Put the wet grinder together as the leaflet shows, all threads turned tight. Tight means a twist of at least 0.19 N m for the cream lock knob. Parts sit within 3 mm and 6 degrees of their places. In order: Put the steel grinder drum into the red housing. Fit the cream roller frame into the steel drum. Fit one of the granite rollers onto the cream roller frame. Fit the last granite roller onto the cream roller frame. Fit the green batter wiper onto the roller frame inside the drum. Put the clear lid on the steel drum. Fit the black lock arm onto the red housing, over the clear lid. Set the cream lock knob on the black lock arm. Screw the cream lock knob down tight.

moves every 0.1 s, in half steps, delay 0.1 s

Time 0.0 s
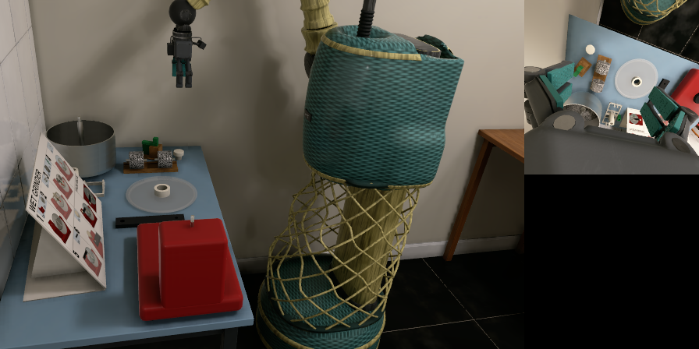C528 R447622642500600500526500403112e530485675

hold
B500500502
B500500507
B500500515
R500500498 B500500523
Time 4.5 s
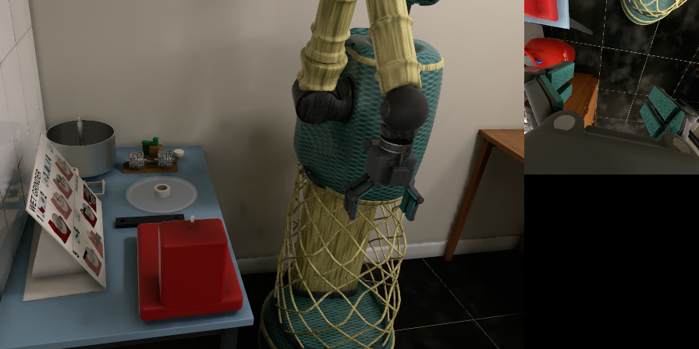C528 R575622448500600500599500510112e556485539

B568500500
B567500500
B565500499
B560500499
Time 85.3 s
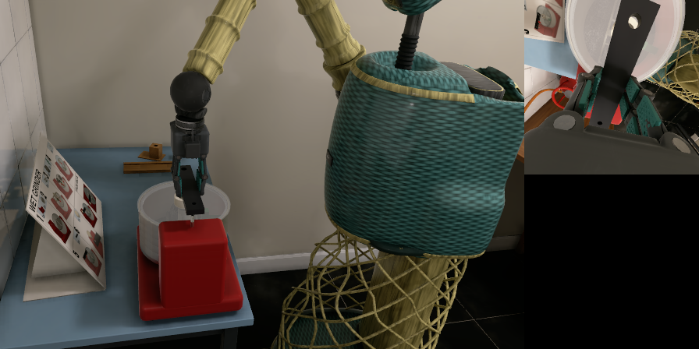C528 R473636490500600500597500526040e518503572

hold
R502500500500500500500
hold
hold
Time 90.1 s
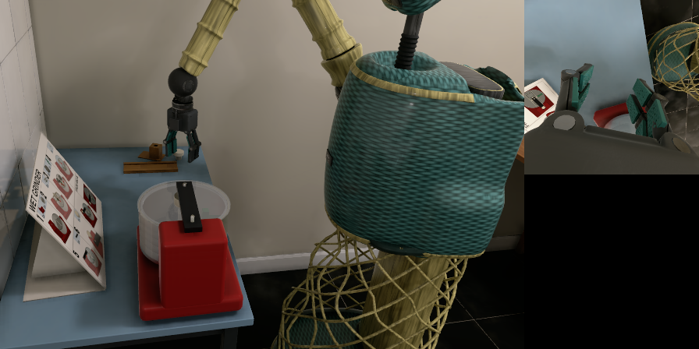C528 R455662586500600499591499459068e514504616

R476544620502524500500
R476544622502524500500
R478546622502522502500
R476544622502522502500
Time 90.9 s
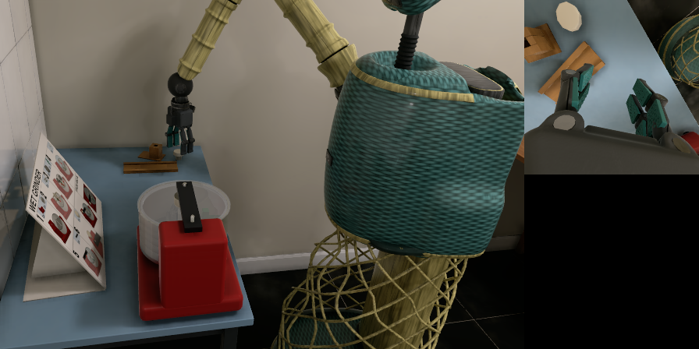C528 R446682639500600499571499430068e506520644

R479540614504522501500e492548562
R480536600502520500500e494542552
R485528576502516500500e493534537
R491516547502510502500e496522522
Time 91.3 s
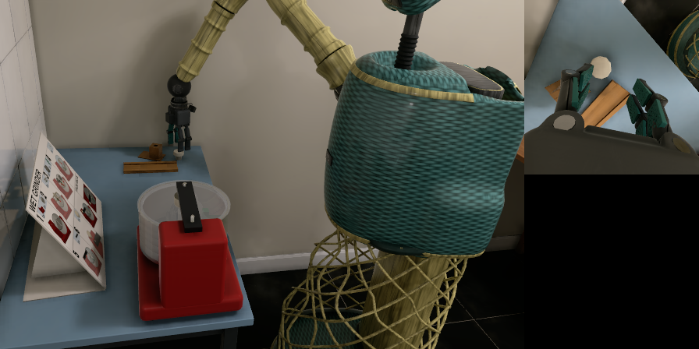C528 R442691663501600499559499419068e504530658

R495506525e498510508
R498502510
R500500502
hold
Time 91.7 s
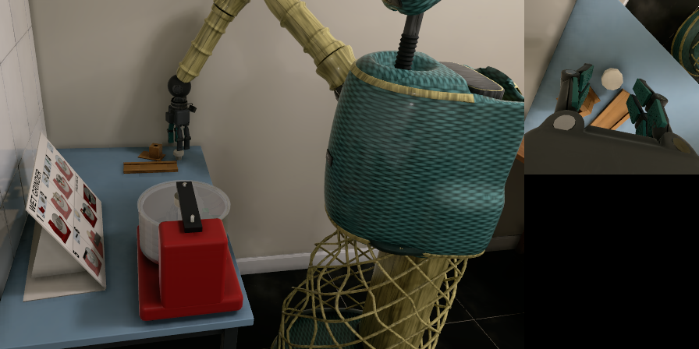C528 R441692668500600500556500417068e504533662

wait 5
R500498498
hold
hold
hold
R500508498
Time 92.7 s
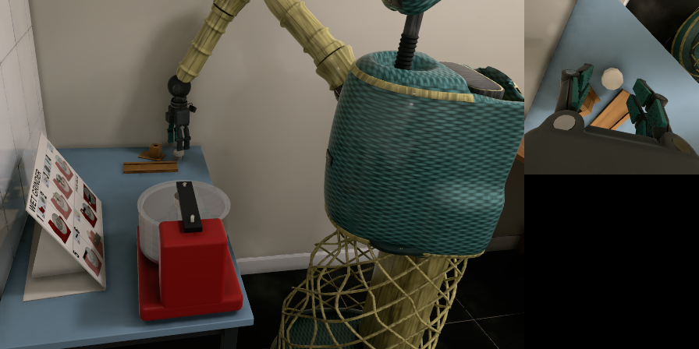C528 R441692668500600500556500417068e504533662

R501520496
R501534496
R498540498500502500500
R500534498
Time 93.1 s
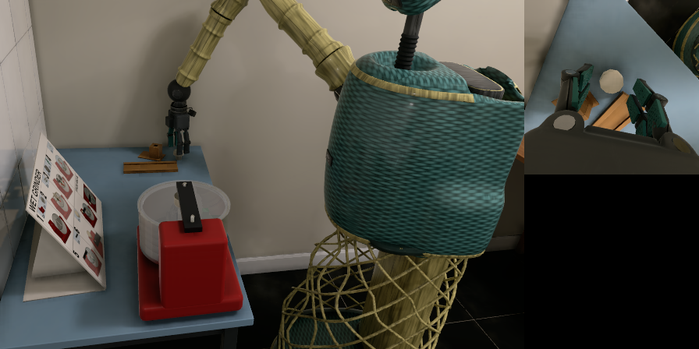C528 R441698667500600500556500417068e502536661

R500520498500500500500
R500508498
hold
hold
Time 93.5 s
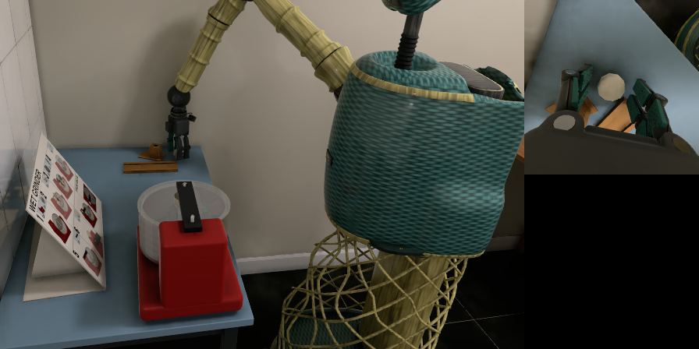C528 R441702667500600500556500417068e499540661

R500498500500500500462
hold
hold
hold
hold
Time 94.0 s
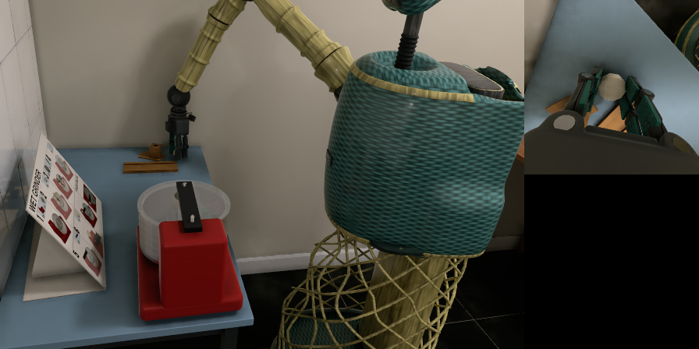C528 R441702667500600500556500417039e499540662

R500500498
hold
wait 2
R501488496500498500500
R502474490500496500500
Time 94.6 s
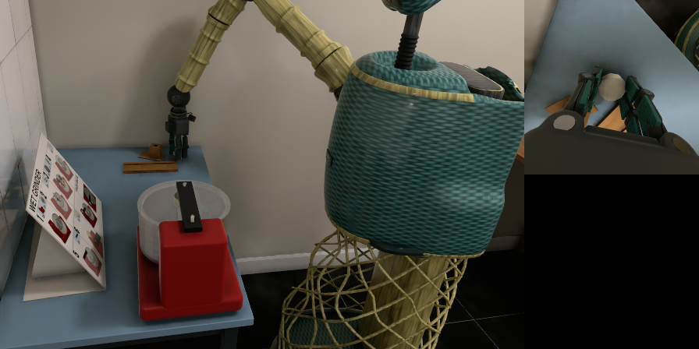C528 R441702667500600500556500417039e499540661

R506456473500488500500
R510446449500478500500
R514442421500466500500
R518444402500456500500
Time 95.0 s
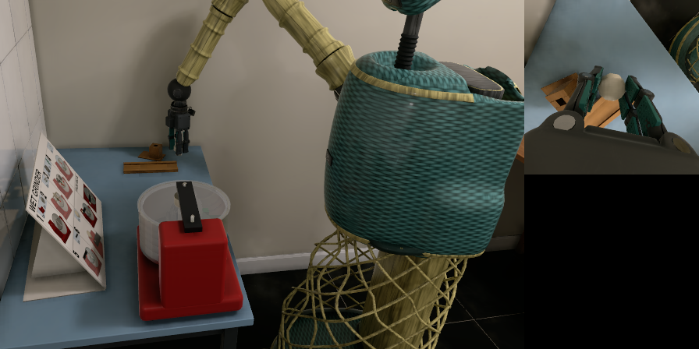C528 R442692659500600500566500425039e502533659

R522448390500450498500
R521450384500448498500
R521450384498448500500
R524452382498448500500
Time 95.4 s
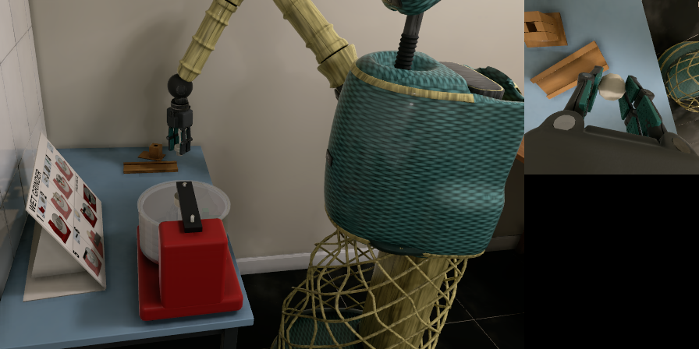C528 R446681635500600501589501454039e506522648

R523452384498448500500
R521452384498446498500
R519450384498446498500
R522452382498448500500
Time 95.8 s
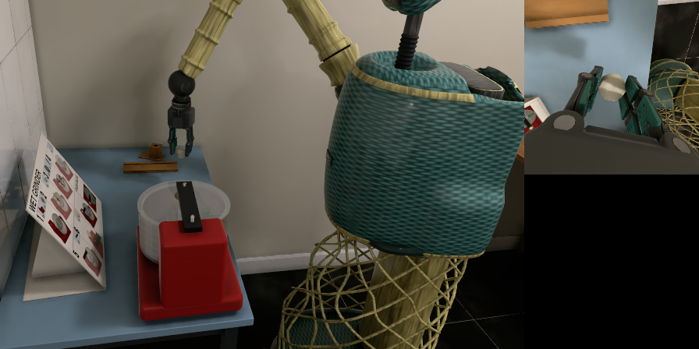C528 R451671610500600501600500493039e510514640

R522450382498448500500e512482482
R522450382498448500500e509488485
R519452384498448500500
R521452384498448500500
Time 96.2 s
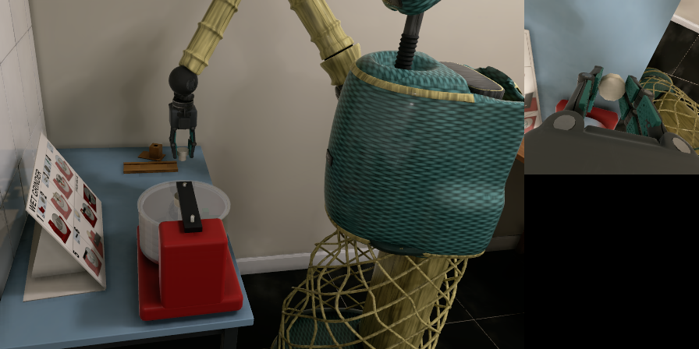C528 R456660585500600501595500532039e513509633

R521452384498446500500
R522450382498446500500
R522450382498448498500
R519452384498448498500
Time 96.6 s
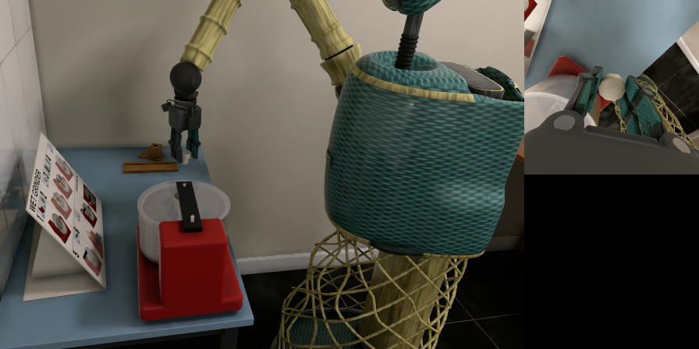C528 R461650560499600501575500566039e513507627

R519452384498448500500
R522452382498448500500
R522454382496446499500
R522458382496446499500
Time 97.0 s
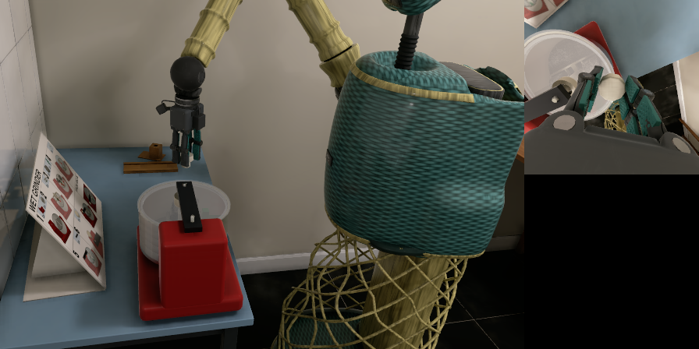C528 R466639535500600501544499590039e510507619

R520468380498446500500
R520476378498446500500
R523488374498444500500e456534434
R523494376498444500500
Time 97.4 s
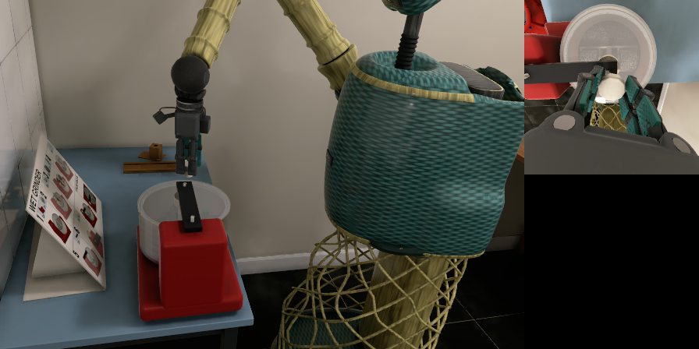C528 R470633509500600501504499600039e504511607

R523500376498444500500
R523502376498444500500
R520502388498450500500
R519500406498458500500
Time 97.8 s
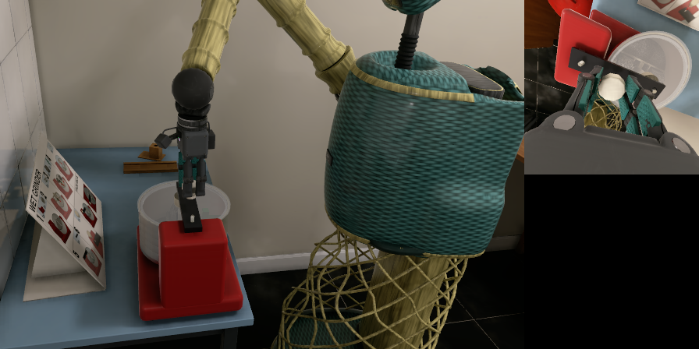C528 R475633482500600501462499593039e496520589

R513500435498470500500
R507500463498482500500
R503500484498492500500
R501500494
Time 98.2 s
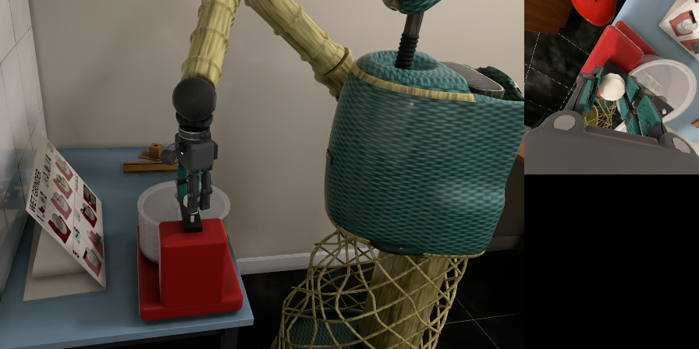C528 R478633470500600500445500583039e493525578

hold
hold
R500500500
hold
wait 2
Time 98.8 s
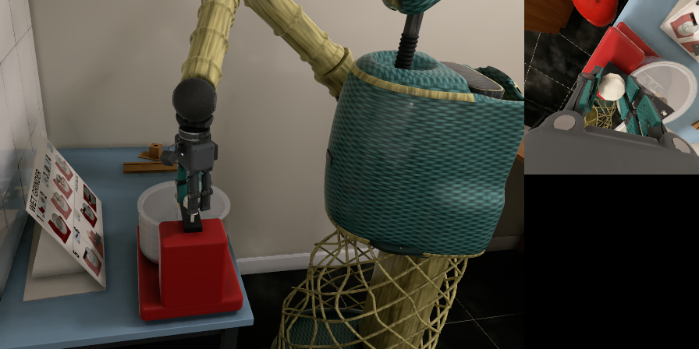C528 R478633469500600500444500583039e492526578

R500500500
R500500502
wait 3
R500502500
R502506500502498502500
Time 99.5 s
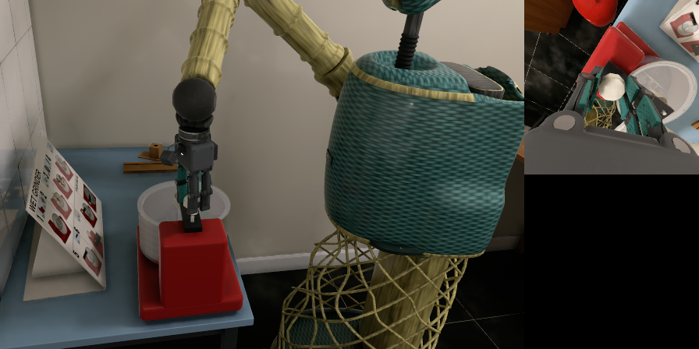C528 R478633470500600500445500583039e492526578

R502510500
R502514500
R500516502
R500514502
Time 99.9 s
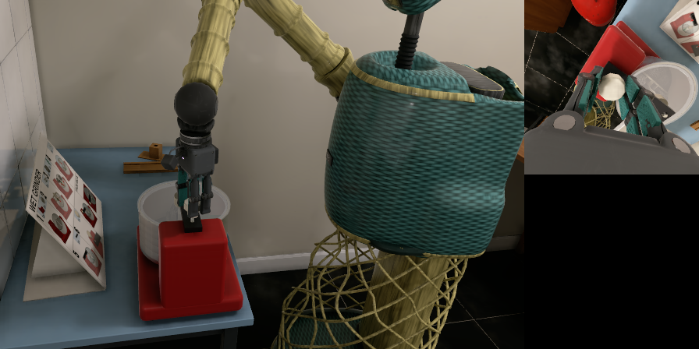C528 R478635470499600501444499583039e492526577

R500510500
R502506498
hold
hold
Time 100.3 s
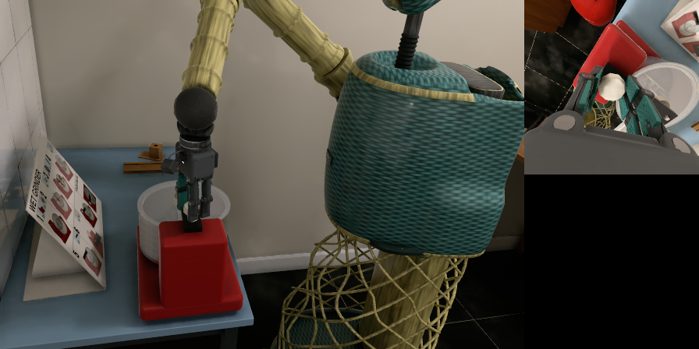C528 R478638470499600501444499583039e492527576

hold
R500500498500524500500e507494497
R500500498500550500500
R500500498500576500500
R502500498500598500500
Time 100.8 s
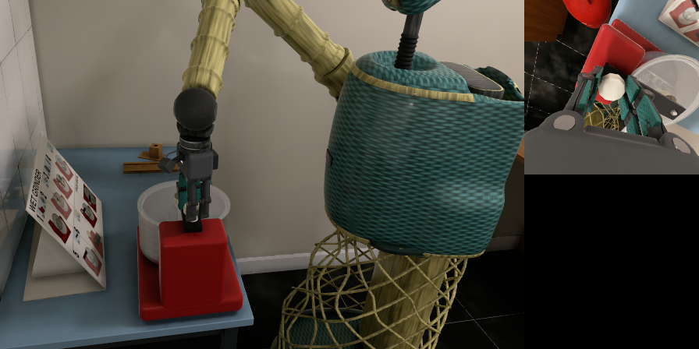C528 R478638470500600501460499591039e494525575

R500498498500608502500
R500498498500608502500
R500498498500608502500
R500498498502608500500
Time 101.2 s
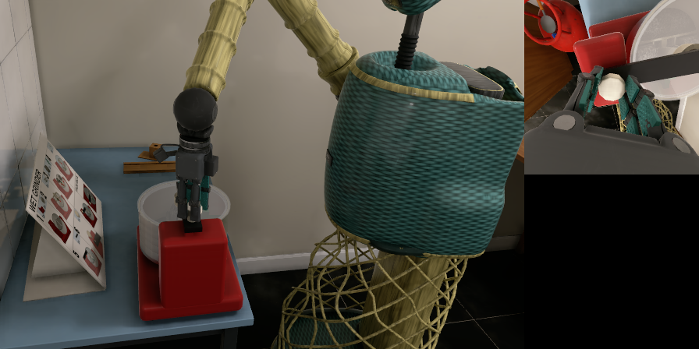C528 R478638470500600500535500594039e506515566

R500498498502602500500
R500498498502594502500e541482467
R500498498502592500500e515494487
R500498498500592500500e505498497
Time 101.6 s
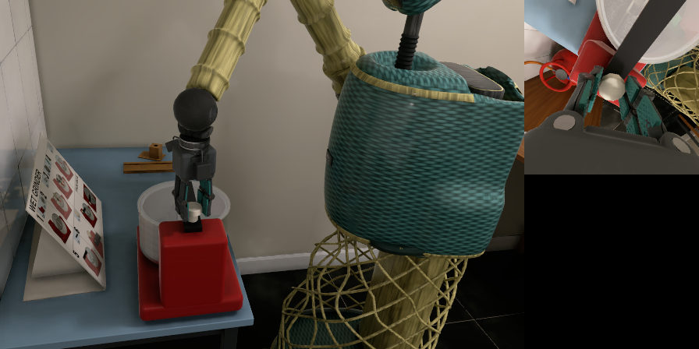C528 R478638470499600500590500544039e518509557

R500498498500590500500e502498498
R500498498500590500500e502500498
R502498498500590500500e495502505
R502498498500590500500e493502507
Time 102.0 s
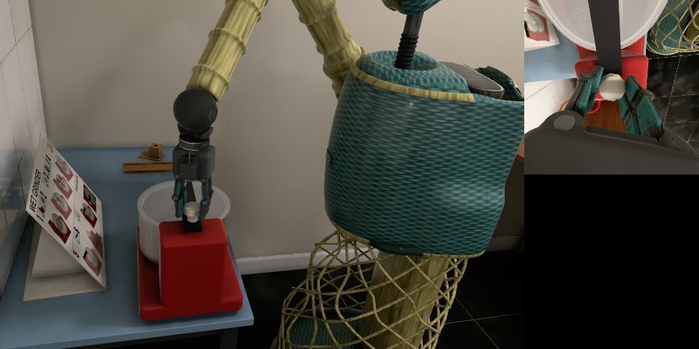C528 R477638470499600501597501477039e519509556

R502498498500592500500e498500502
R502498498500592500500e500500500
R502498498500590500500e500500500
R502498498500590500500e502500498
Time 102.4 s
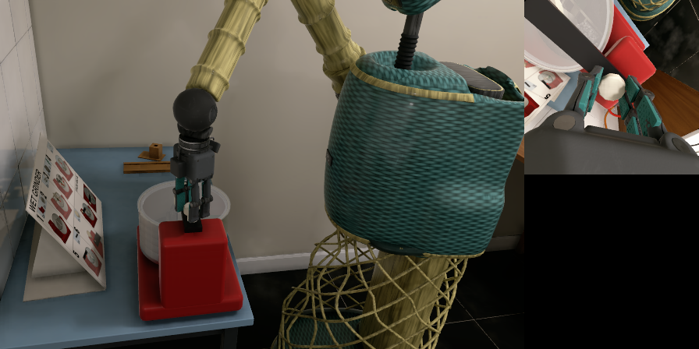C528 R477638470499600501560501420039e518509557

R502498498500590500500e505498497
R502498498500590500500e495502505
R502498498500592500500e493502507
R502498498500592500500e498500502
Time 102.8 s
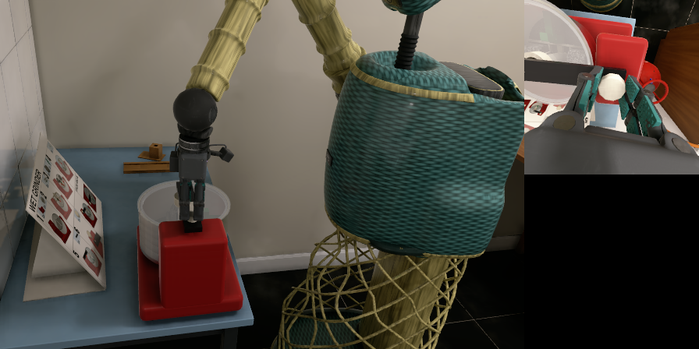C528 R477638470499600501497501400039e518509556

R502498498500590500500e502500498
R503498496500590500500e502500498
R503498496500592500500e500500500
R503498496498592500500e500500500
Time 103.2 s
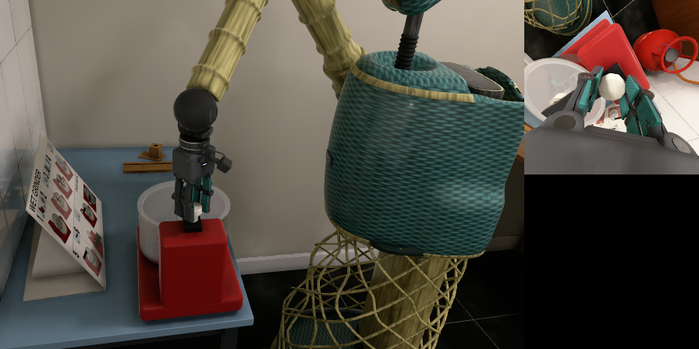C528 R477638470499600501434500425039e519509556

R503498496498590500500e493502507
R503498496498584500500e493502505
R503498496498570500500e502498498
R503498496498548500500e504498499
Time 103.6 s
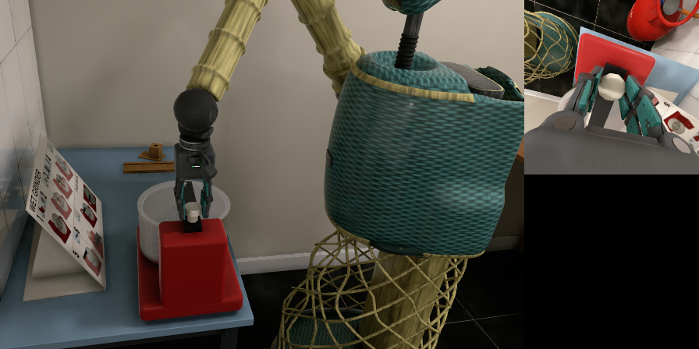C528 R477638470499600501402499482039e518509557

R501498496500522500500
hold
hold
R501498496498498500517
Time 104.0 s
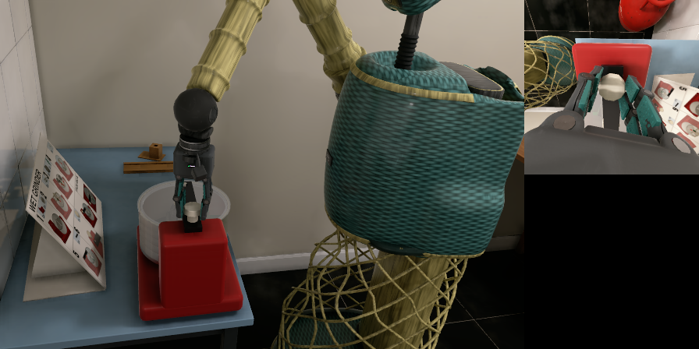C528 R477638470499600501400499504039e519508556

hold
hold
R500500500500500500500
R500500502500488500500
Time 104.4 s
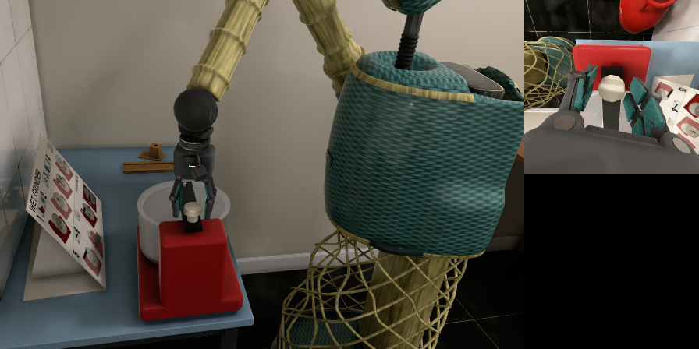C528 R478638470499600501400499503057e519508556

R500502502500466500500e473510521
R500502502500438500500
R500502502500408500500e438532547
R500500502500388500500
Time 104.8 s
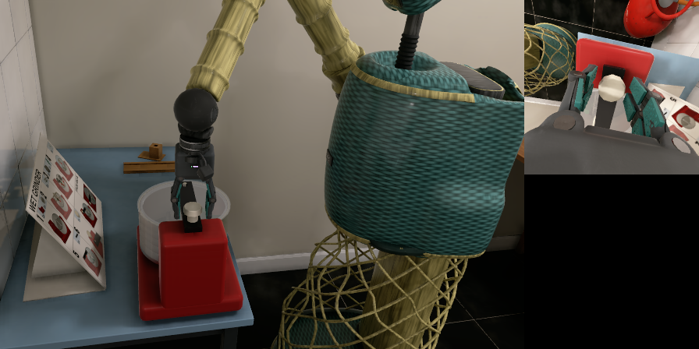C528 R477638470499600501402499479056e514510560

R498500500500384500500e428548553
R500500498500384500500
R500500498500382498500e434556546
R500500500500382498500e436560542
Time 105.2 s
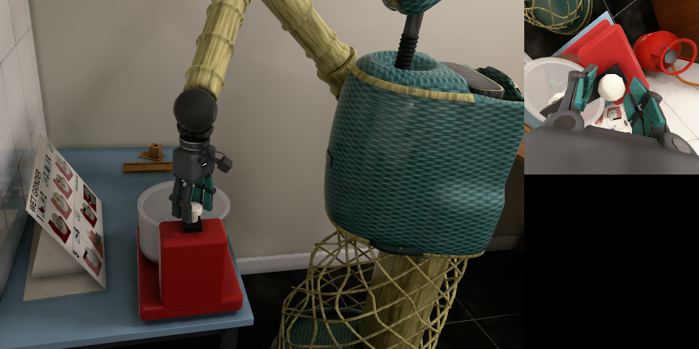C528 R477638470499600501452500412057e500520571

R500502500500384500500e442560537
R502502498500384500500
R502500498500386500500e454556527
R500500498500388500500
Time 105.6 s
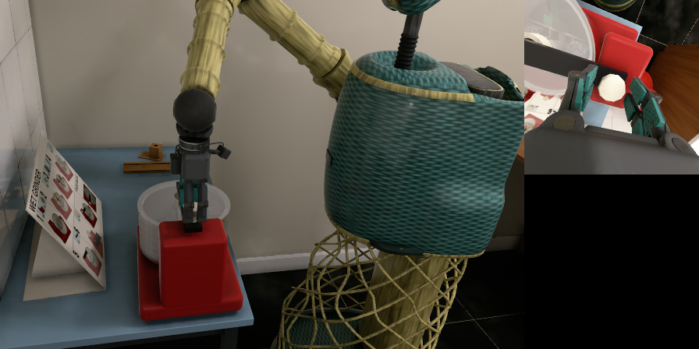C528 R477638470499600501537501407057e487532579

R500500500500388500500e461556523
R502500500500390498500
R502502500500392498500e468554518
R500500500500392500500
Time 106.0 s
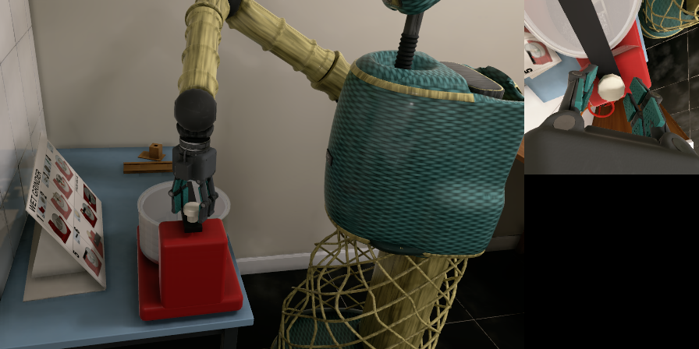C528 R477638470499600501594501466057e479544584

R502500500500392500500e475548513
R502500498500394500500
R502502500498394500500e480546510
R500500500498394500500e480546510
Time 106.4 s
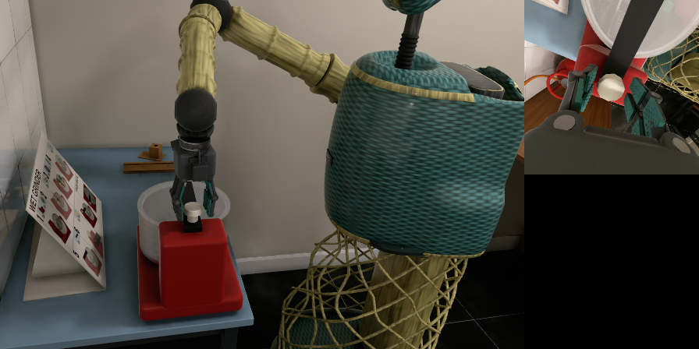C528 R478638470499600501590500544057e473554586

R500500500500394500500e482544507
R500500500500394500500
R502502500500394500500e487536505
R502498500500394500500e485540503
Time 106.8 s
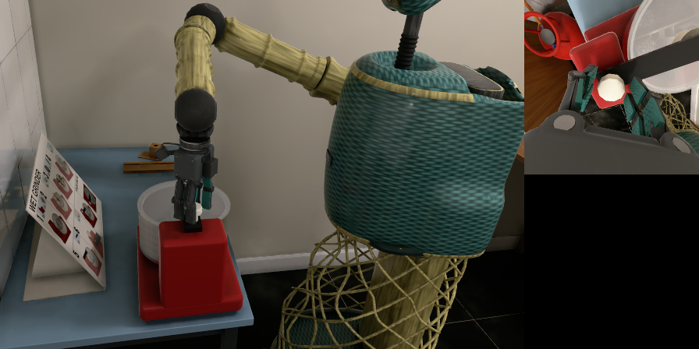C528 R478638470499600500531500595056e470563588

R500500500500394500500
R500500500500394500500e489534502
R502500500500396500500
R500500500500398498500e492532500
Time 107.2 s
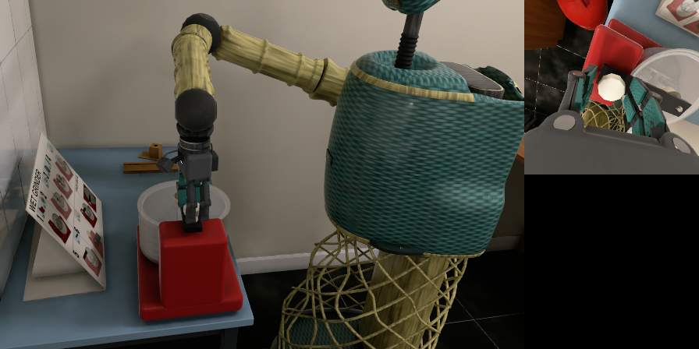C528 R478638470499600500453499588056e467571589

R498500500500398500500e492532500
R500502500500410500500
R500500500500428500478e496518501
R500498500500454500500
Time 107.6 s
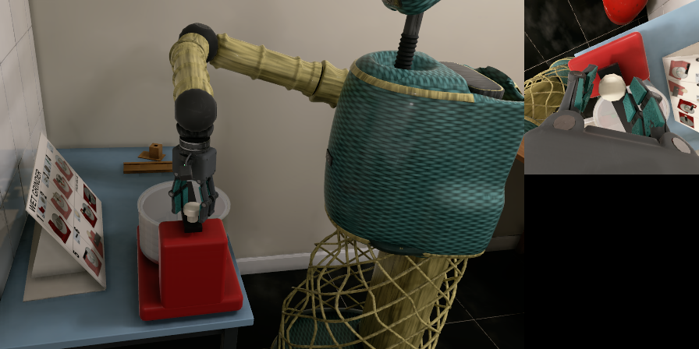C528 R478638470499600501406499534056e465577589

R500500500500480500500
hold
R502500500500500500491
R502500500500516500500
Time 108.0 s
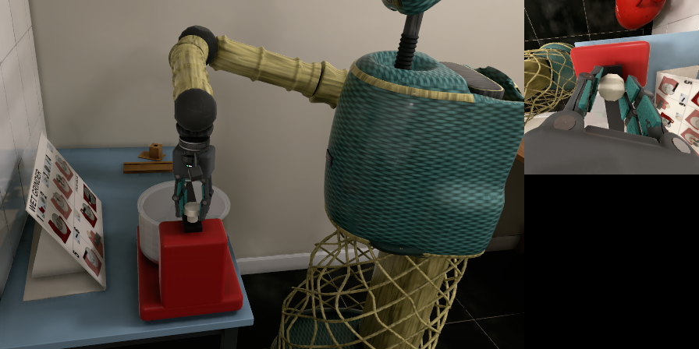C528 R477638470499600501401499514040e465578589

R502500500500540500500e502492502
R502500500500566500500e502490498
R502500500500588500500
R502500498500600500500e507474495
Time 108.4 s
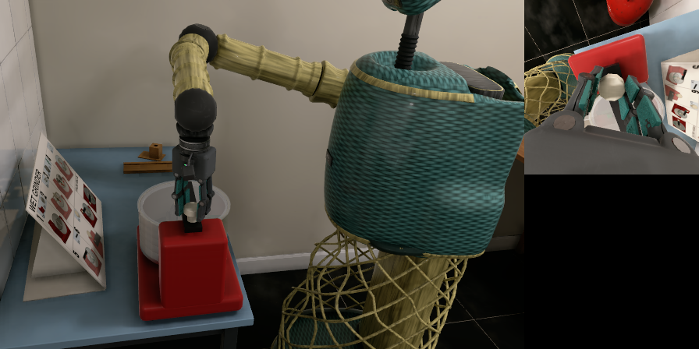C528 R477638470499600500408499540039e465577589

R502500498502602500500
R502500498500602500500e509472498
R502500500502604500500e509472498
R502500500502606500500
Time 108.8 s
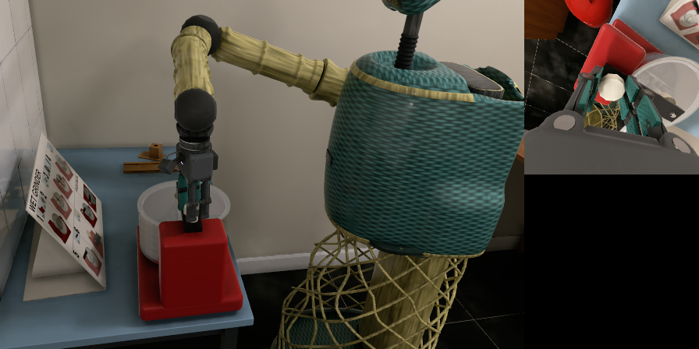C528 R478638470499600500461500592039e467570589

R502500500502606500500e513462495
R502500500502608500500e512468490
R502500500502608500500
R502500500502606500500e516458491
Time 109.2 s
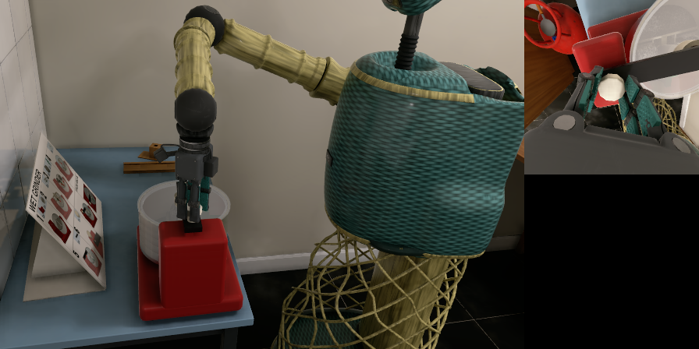C528 R478638470499600500539500592039e469563588

R502500500502606500500
R500500500502608498500e521456488
R500500500502608498500e521460488
R500500500502606500500e521460486
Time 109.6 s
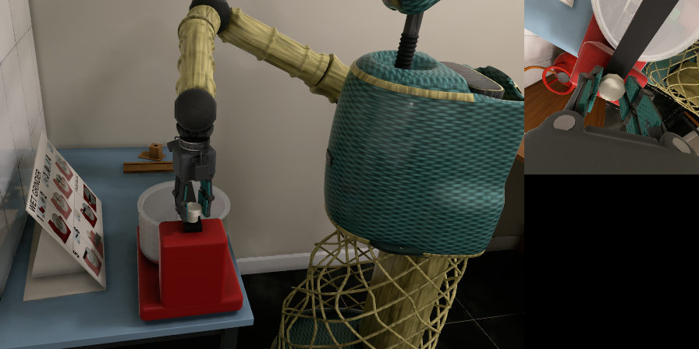C528 R477638470499600500593501536039e473554587

R502500500502606498500
R502500500502610498500e528452483
R502500500502612500500
R502500500500612500500e535450480
